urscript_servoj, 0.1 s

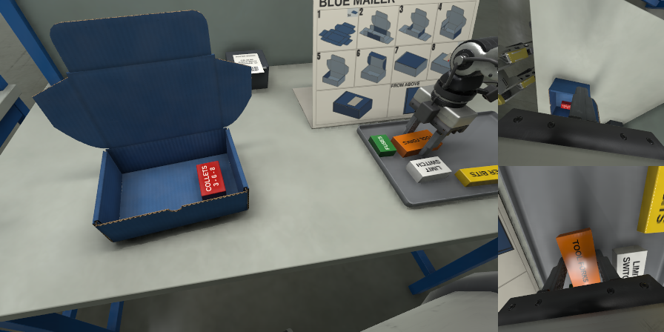R joints 98 79 -118 78 -84 70 -90, 394 -542 20, 0 0 -100, -100 4 0, 51. L joints 117 59 -116 83 -57 84 -73, 477 310 203, -2 -35 -94, 100 -6 0, 0. Torso joints 418. Base. Head -18 50. Camera 113 -24 437, 61 -20 -77, -31 -95 0
servoj([1.7063, 1.3867, -2.0565, 1.3698, -1.4708, 1.2300, -1.5713]) # right
rq_move(137) # right
servoj([2.0494, 1.0236, -2.0177, 1.4424, -0.9877, 1.4672, -1.2816]) # left
rq_move(255) # left
set_torso([0.418])
set_base([0.000, 0.000, 0.0000])
set_head([-0.3159, 0.8713])

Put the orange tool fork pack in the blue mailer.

servoj([1.7323, 1.4003, -2.0388, 1.3878, -1.4841, 1.2711, -1.5631]) # right
rq_move(160) # right
servoj([2.0496, 1.0247, -2.0177, 1.4431, -0.9879, 1.4673, -1.2819]) # left
rq_move(254) # left
set_base([0.000, 0.000, 0.0001])
